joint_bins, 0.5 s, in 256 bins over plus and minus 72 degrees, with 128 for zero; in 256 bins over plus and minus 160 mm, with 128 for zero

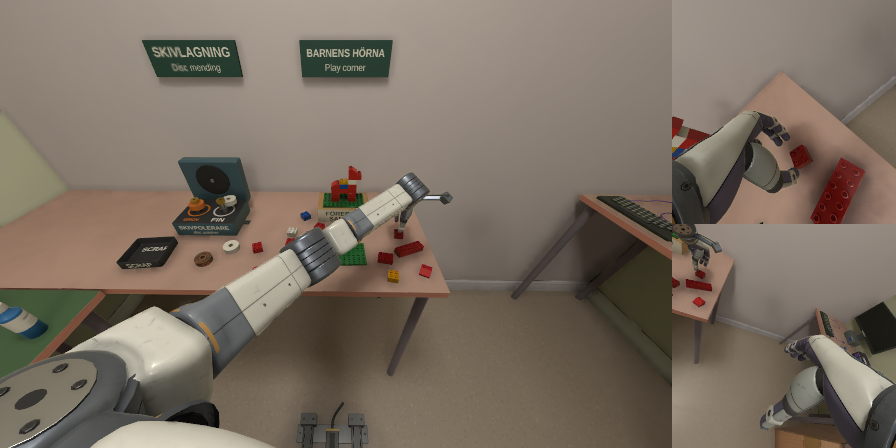R joints 86 90 -46 125 -89 92 -144, 401 -380 323, 0 0 -100, 100 0 0, 96, tips 15 -12 123, 21 106 124, 4 106 125, -13 107 122, -28 104 102. L joints 68 -1 -46 41 16 -73 47, 778 69 59, 0 0 -100, -97 -26 0, 43, tips 15 -18 124, 24 -77 125, 6 -76 125, -9 -40 66, -21 -39 59. Torso joints 613. Base. Head 23 39. Camera 129 34 555, 71 31 -63, 40 -92 0

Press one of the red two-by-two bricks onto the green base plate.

128 128 128 128 128 128 128 255 128 128 128 128 128 128 128 128 128 128 128 128 128 128 128 128 128 120 121 133 136 131 103 128 124 128 128 130 128 128 130 127 127 128 127 128 128 128 127 128 128 128 128 128
